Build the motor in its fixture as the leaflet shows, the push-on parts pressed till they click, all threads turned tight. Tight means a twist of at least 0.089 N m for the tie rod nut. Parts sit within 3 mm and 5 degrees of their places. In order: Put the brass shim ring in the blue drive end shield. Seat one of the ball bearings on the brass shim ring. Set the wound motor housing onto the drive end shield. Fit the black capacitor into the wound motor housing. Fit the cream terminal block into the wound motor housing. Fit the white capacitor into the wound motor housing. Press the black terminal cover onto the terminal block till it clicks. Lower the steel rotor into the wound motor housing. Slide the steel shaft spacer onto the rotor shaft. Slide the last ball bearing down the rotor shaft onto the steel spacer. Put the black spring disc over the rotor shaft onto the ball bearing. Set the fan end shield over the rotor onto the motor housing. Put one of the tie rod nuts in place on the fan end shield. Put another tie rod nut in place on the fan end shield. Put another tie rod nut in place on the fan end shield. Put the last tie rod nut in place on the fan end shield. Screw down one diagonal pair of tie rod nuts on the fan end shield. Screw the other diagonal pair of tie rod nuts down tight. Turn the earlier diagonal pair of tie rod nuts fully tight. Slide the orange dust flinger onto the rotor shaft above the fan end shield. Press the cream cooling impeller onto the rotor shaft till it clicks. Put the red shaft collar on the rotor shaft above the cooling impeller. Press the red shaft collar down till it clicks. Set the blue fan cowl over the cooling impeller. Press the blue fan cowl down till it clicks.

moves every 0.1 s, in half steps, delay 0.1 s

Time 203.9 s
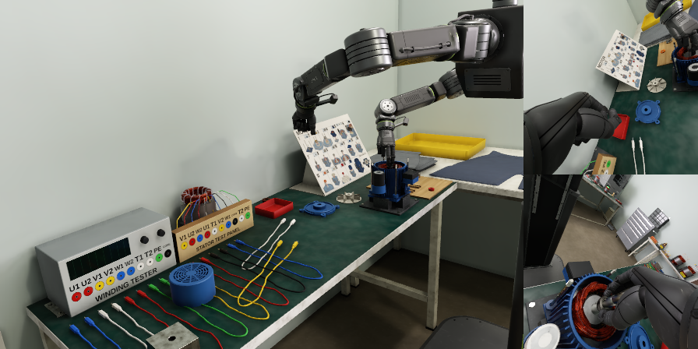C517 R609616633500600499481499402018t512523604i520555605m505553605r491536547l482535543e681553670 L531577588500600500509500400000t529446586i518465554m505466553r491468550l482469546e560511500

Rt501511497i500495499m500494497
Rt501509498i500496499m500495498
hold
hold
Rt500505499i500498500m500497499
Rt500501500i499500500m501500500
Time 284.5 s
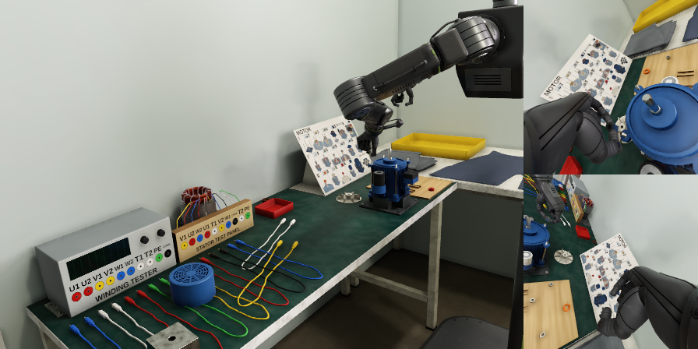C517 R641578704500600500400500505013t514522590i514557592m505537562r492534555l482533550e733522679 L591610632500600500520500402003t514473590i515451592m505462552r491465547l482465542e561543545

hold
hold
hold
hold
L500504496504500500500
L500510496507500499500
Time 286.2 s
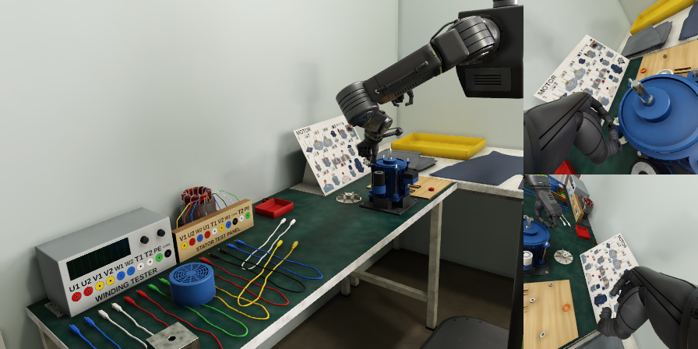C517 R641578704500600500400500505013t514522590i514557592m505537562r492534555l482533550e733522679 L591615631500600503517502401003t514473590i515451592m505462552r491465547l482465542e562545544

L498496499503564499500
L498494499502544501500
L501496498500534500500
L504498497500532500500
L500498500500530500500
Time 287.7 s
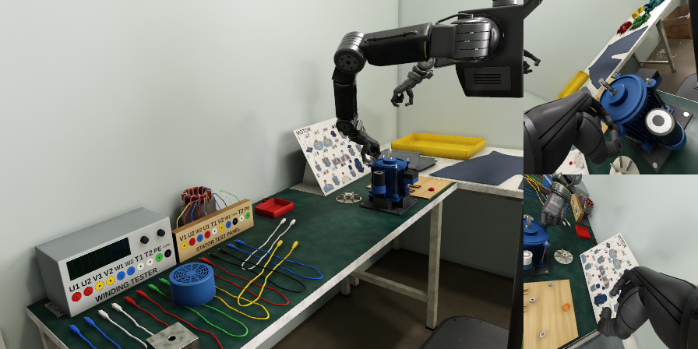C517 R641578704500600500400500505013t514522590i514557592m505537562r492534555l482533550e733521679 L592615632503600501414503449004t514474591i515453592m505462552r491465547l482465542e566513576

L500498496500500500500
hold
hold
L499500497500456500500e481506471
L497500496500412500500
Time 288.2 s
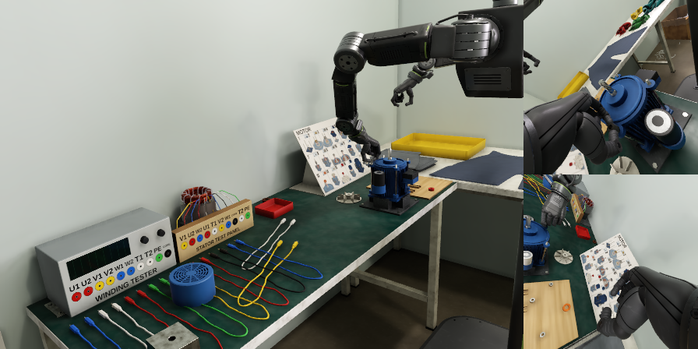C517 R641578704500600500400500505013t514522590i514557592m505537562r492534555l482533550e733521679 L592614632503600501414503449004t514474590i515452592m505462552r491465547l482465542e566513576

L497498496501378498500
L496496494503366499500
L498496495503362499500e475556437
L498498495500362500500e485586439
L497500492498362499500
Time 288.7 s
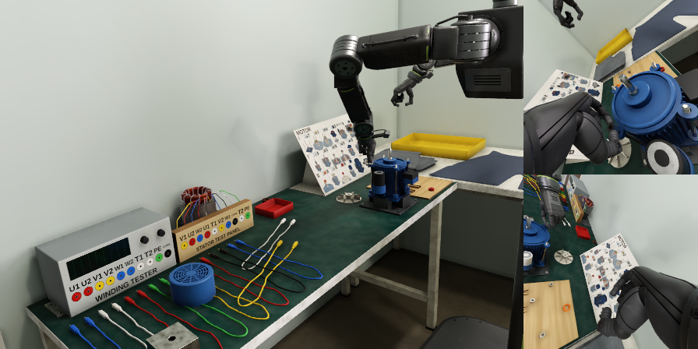C517 R641577703500600500400500505013t514522590i514557592m505537562r492534555l482533550e733522679 L591614632502600503476504403004t514474591i515452592m505462552r491465547l482465542e559517564

L498502490498370499500
L500506491500408500500e520566505
L501508494499450502500
hold
hold
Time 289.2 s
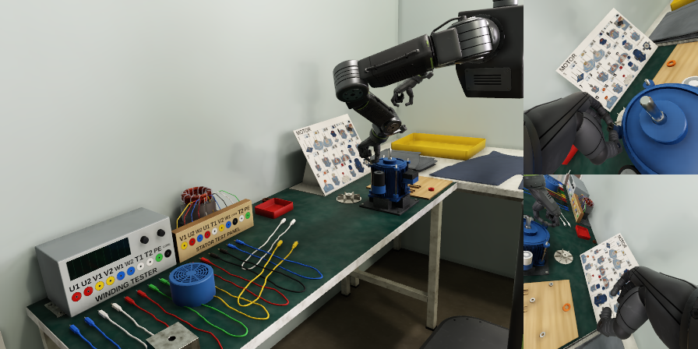C517 R641578704500600500400500505013t514522590i514557592m505537562r492534555l482533550e733522679 L591615631500600503552502415004t514474590i515452592m505462552r491465547l482465542e561533560

hold
hold
hold
hold
hold
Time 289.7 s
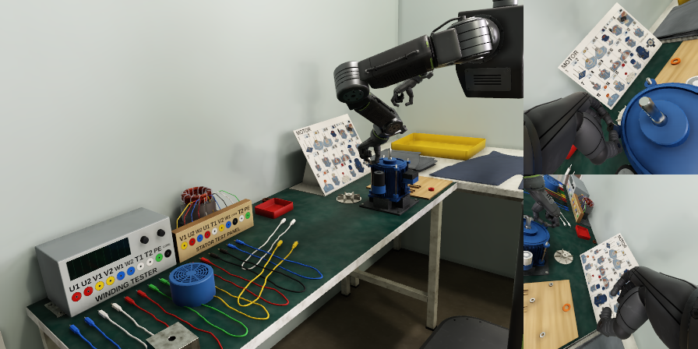C517 R641578704500600500400500505013t514522590i514557592m505537562r492534555l482533550e733522679 L591616631499600502554502416004t514474590i515452592m505462552r491465547l482465542e561533561

R492520485500494500500 L502490496
R480544472500490500500 L502480496
R469574458500486500500 L502470496
R463590448502486501500 L499462497
R457600441502486501500 L499440497
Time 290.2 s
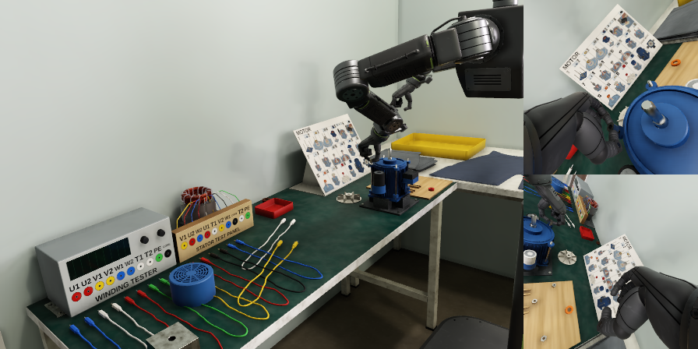C517 R638584701500600500400500500013t514522590i514557592m505537562r492534555l482533550e730524679 L591613631499600502554502416003t514473590i515452592m505462552r491465547l482465542e561532560

R456604440500486500500 L499420497e484448492
R455604442500486500500 L497406496500502500500e481436489
R457606443500486500500 L491408491500506500500e479432479
R457606443500486500500 L468420478498514499500e475430455
R457606441500486500500 L444434464498522499500e473434427
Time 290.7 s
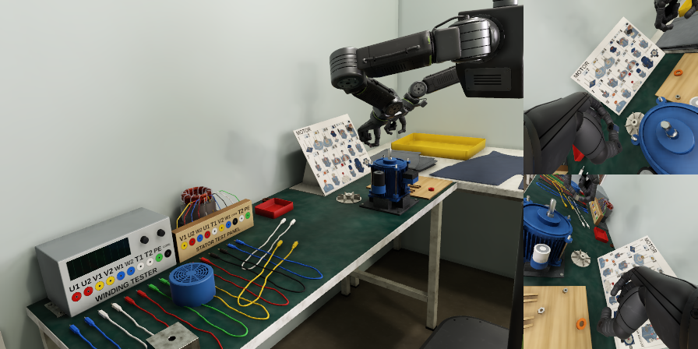C517 R629606689500600500401500489013t514522590i514557592m505537562r492534555l482533550e720536680 L590598631499600502553503415003t514473590i515452592m505462552r491465547l482465542e558522558

R457604441502486501500 L417448446496528498500e472436397
R457606441502486501500 L399460433496530498500e477436382
R458606444502488501500 L389466426497528496500e488446378
R461604448502488501500 L388468423499526497500e497464374
R471596459502490501500 L388472423499522497500e505488376
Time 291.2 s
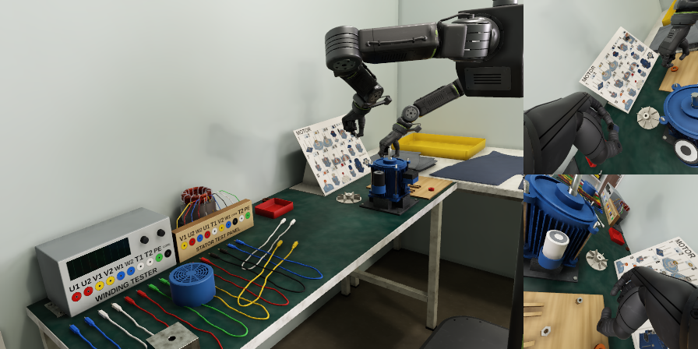C517 R620629677500600499402500479013t514522590i514557592m505537562r492534555l482533550e706549675 L574587620500600500536500407003t514473590i515452592m505462552r491465547l482465542e553508537

R481576471502492501500 L391472422500520500500e512502384
R492548485 L393474419500520500500e518506395
R497524492 L395476415500518500500e522506404
L395478413501518503500e523504420
L398478417501518503500
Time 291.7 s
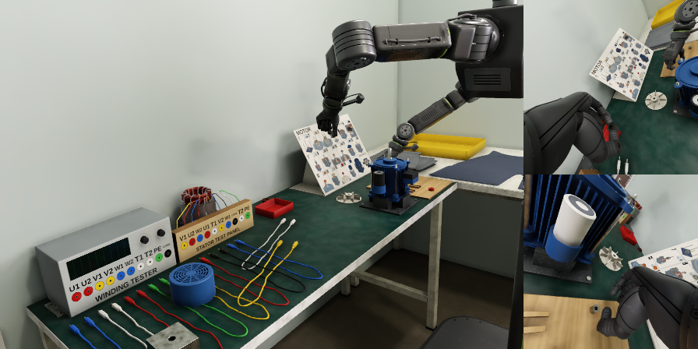C517 R615644671500600500403500474013t514522590i514557592m505537562r492534555l482533550e698558669 L550581603502600500522500402003t514473590i515452592m505462552r491465547l482465542e556507512

L410480425501518503500
L427484440501516503500
L457490461
L480494481
hold
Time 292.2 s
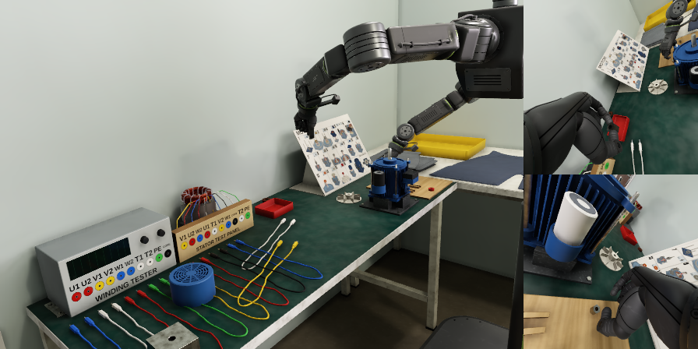C517 R615644671500600500403500474013t514522590i514557592m505537562r492534555l482533550e697558669 L533578589500600501511501401003t514473590i515452592m505462552r491465547l482465542e560509501

hold
hold
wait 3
R503498499
R504498502 L504498500
hold
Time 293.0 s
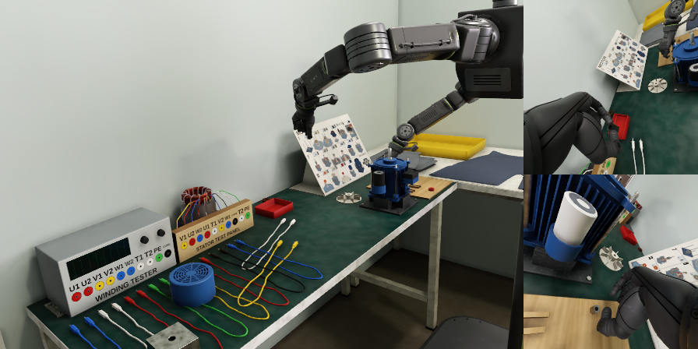C517 R615644671500600500403500474013t514522590i514557592m505537562r492534555l482533550e697558669 L531578588500600501510501400003t514473590i515452592m505462552r491465547l482465542e560509500

L504498500
hold
hold
R503518499500502500500
R503536499499504502500
R503548499499506502500
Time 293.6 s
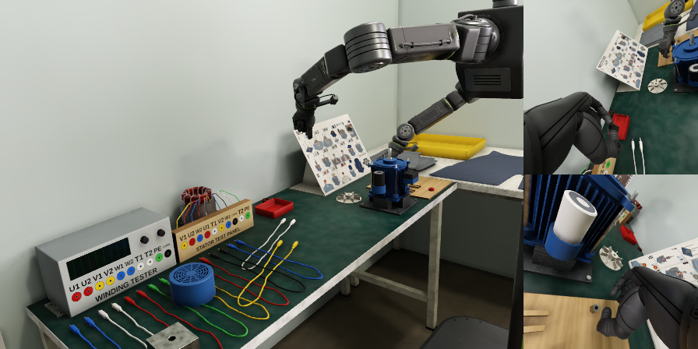C517 R615644672500600500403500474013t514522590i514557592m505537562r492534555l482533550e697559669 L531578588500600501510501401003t514473590i515452592m505462552r491465547l482465542e560509500

R503546499
R502540501500504500500
R502532501
R503520499
hold
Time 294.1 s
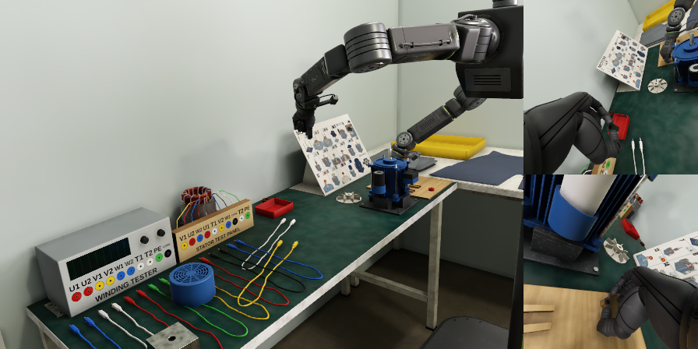C517 R615653672500600499403499477013t514522590i514557592m505537562r492534555l482533550e694565663 L531578588500600501510501400003t514473590i515452592m505462552r491465547l482465542e560509500

R503502499
hold
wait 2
Rt500505500i500495499
hold
Ri501495500
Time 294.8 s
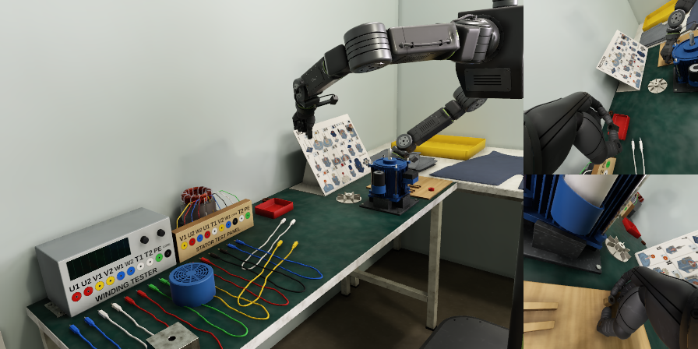C517 R616656672500600500403500477012t514522590i514556592m505537562r492534555l482533550e693565662 L531578588500600501510501401003t514473590i515452592m505462552r491465547l482465542e560509500

Ri500495500
Ri500495500
Rt500501500i501495500
Rt500498500i500499500
Rt501502498i501497498m500500499r500500499l500500499
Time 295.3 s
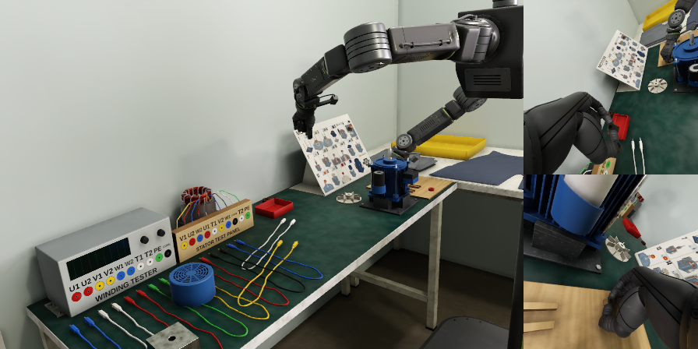C517 R616656672500600500403500477004t514526590i515549592m505537562r492534555l482533550e693565662 L531578588500600501510501400003t514473590i515452592m505462552r491465547l482465542e560509500

Rt501506497i501495496m500500497r500500497l500500498
Rt501507497
R503494499t500507498i501493497m500500497l501500498
R503486499m500500497r500500498l501500498
R502474501r500500498
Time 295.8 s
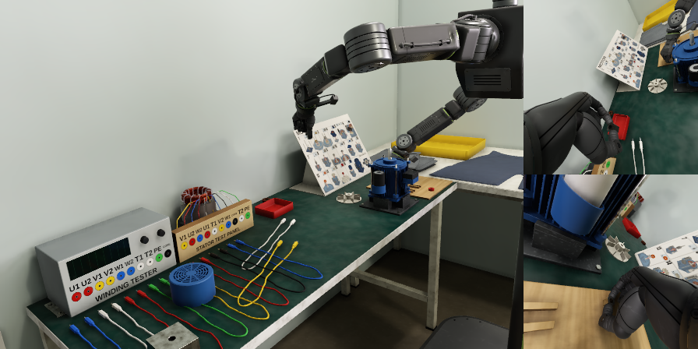C517 R616655672500600500403500477004t515527590i515549591m505537559r492534553l482533548e693565663 L531578588500600501510501400003t514473590i515452592m505462552r491465547l482465542e560509500

R502466501t501508497m500500497r500500498l500500498
R498446499500496500500
R490420493500488500500m500500498r500500498l500500498e514452540
R480392486500480500500m500500498r500500498
R471378477498470499500
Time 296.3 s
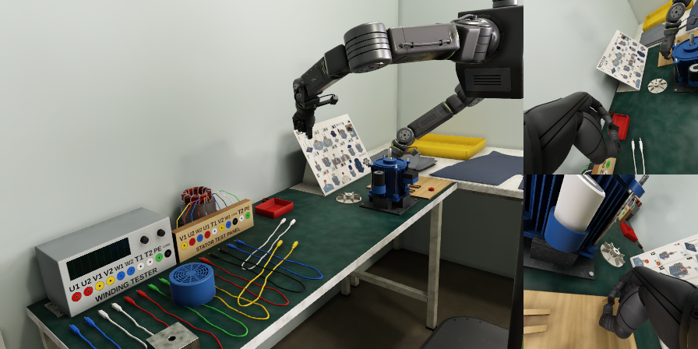C517 R615647672499600500403500475003t515527590i515549592m506537556r492534550l482533545e696560668 L531578588500600501510501400003t514473590i515452592m505462552r491465547l482465542e560509500

R464372465498464499500
R458372453498460499500m500501498r500501499l500501499
R457374439500456500500
R455380427500454500500e459458520
R452390416499452502500e446462514
